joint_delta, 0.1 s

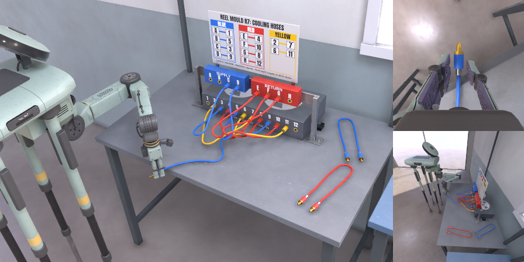R joints -1 89 86 133 -93 -94 83, 372 -319 6, -1 1 -100, 58 82 0, 30. Torso joints 613. Base. Camera -543 -1355 1210, 61 52 -60, 59 -80 -11

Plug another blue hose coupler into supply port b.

R500497507501509503496500 B500500500
